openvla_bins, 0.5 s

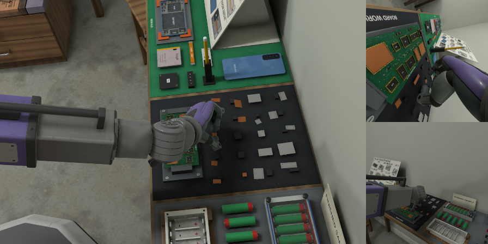R 82 23 1060, 68 35 64, -11 -82 56, 15, tips 18 24 104, 17 72 105, 6 37 87, -9 31 78, -18 32 70. Base. Camera 908, -10 -58 -81

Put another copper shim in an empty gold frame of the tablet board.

129 139 142 128 129 127 42 128 128 128 128 128 128 128 128 128 128 128 128 128 128 128 128 128 128
